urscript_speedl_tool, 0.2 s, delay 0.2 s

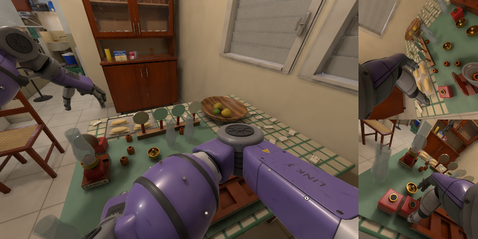R -133 397 108, 0 100 0, -35 0 94, 83, tips 15 -1 124, 24 97 126, 6 96 125, -10 40 66. L -346 235 430, -27 94 21, -83 -12 -55, 92, tips 15 7 124, 24 -100 126, 6 -101 125, -10 -40 66. Base. Head -8 35. Camera 516, 0 57 82, 100 0 0

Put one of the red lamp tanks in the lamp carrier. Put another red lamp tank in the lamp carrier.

speedl(in_tool([-0.005, 0.003, 0.031, 0.00, 0.00, 0.00]), a=5) # right
rq_move(60) # right
set_thumb([0.000, 0.002, 0.000]) # right
set_index([0.000, 0.000, 0.000]) # right
set_middle([0.000, -0.001, 0.000]) # right
set_ring([0.000, 0.000, 0.005]) # right
speedl(in_tool([0.028, 0.014, 0.277, 0.15, -0.29, 0.59]), a=5) # left
rq_move(11) # left
set_thumb([0.000, 0.000, 0.000]) # left
set_index([0.000, 0.000, 0.000]) # left
set_middle([0.000, 0.000, 0.000]) # left
set_ring([0.000, 0.000, 0.000]) # left
set_base([0.000, 0.000, 0.00])
set_head([0.00, 0.00])
